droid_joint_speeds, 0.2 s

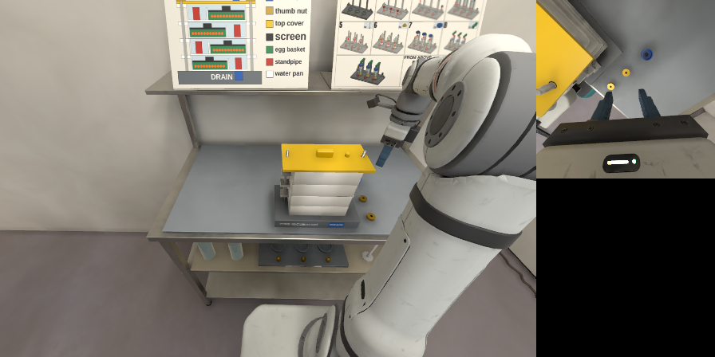R joints 23 10 95 1 75 -76, 493 -184 210, 0 2 -100, 80 -60 -1, 46. Torso joints 386. Base. Head 1 43. Camera 7 152 572, 73 2 -68, 2 -100 0

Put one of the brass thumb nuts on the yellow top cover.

[0.03, 0.16, 0.41, 0.01, -0.56, -0.72, 0.55, 0.000, 0.000, 0.000, 0.00, 0.00, 0.00]
